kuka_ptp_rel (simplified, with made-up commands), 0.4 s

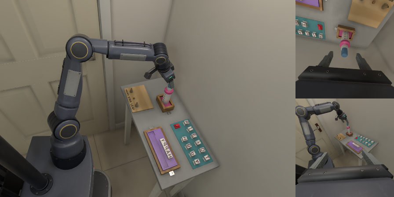R joints 4 -12 -6 98 42 88 100, 344 -179 395, 21 86 -46, 94 -31 -14, 110. L joints 31 19 26 77 -37 62 23, 545 425 231, 37 17 -92, -41 91 0, 74. Torso joints 433. Base. Camera 307 -240 944, 14 60 -79, 99 -8 11

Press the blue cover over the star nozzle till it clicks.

R: PTP_REL {A1 -0.01, A2 0.11, A3 0.02, A4 -0.07, A5 0.00, A6 -0.04, A7 0.01}
L: PTP_REL {A1 0.69, A2 -7.92, A3 0.48, A4 6.38, A5 3.46, A6 0.87, A7 -0.19}
L: GRIP(89.6)
